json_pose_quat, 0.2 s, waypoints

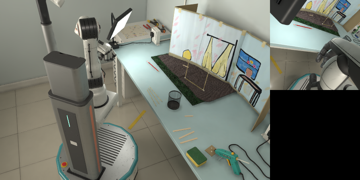R 369 85 861, 4 0 -100, 25 -97 1, 25, tips 23 34 154, 23 100 156, 9 62 106, -14 57 93, -30 56 85. Camera -929 -662 1838, 71 28 -65, 38 -93 2
{"arm": {"position": [0.369, 0.085, 0.861], "rotation": [0.000, 0.992, 0.124, 0.019], "gripper": 0.025, "thumb": [0.023, 0.034, 0.154], "index": [0.023, 0.100, 0.156], "middle": [0.009, 0.062, 0.106], "ring": [-0.014, 0.057, 0.093], "little": [-0.030, 0.056, 0.085]}}

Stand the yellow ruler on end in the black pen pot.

{"arm": {"position": [0.369, 0.085, 0.821], "rotation": [-0.003, 0.993, 0.118, 0.020], "gripper": 0.026, "thumb": [0.023, 0.033, 0.154], "index": [0.023, 0.100, 0.157], "middle": [0.009, 0.062, 0.105], "ring": [-0.014, 0.057, 0.094]}}
